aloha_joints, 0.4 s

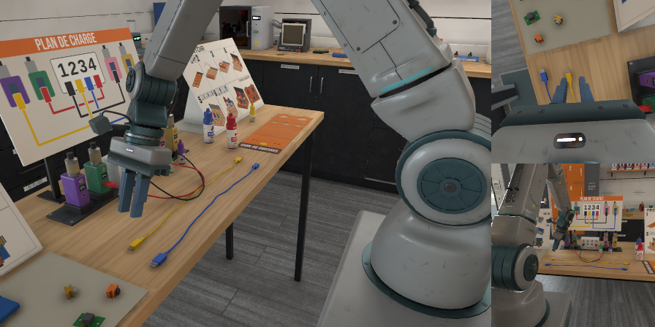R joints 4 33 -1 111 35 41 -115, 544 45 74, 5 36 -93, 99 -13 0, 22. Torso joints 552. Base. Camera 114 460 427, 39 -82 -42, -90 -43 0
[0.070, 0.572, -0.009, 1.934, 0.606, 0.711, -2.000, 0.20, 0.552, 0.000, 0.000, 0.000]

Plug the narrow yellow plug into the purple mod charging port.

[0.076, 0.596, 0.006, 1.942, 0.600, 0.710, -2.083, 0.20, 0.551, 0.000, 0.000, 0.000]
